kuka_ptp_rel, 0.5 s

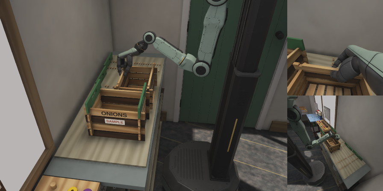R joints 12 -2 122 19 -79 14, 560 13 191, 12 42 -90, 97 -24 1, 0, tips 19 43 149, 23 69 151, 8 52 79, -13 46 71. Torso joints 787. Base. Camera 274 1273 948, 10 -81 -58, -99 -12 -1

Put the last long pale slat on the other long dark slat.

GRIP(7.8)
SET_thumb({thumb_x 0.2, thumb_y -6.2, thumb_z -0.2})
SET_index({index_x -1.1, index_y 5.7, index_z -0.2})
SET_middle({middle_x 0.0, middle_y 0.0, middle_z 5.4})
SET_ring({ring_x 0.0, ring_y 1.1, ring_z 4.1})
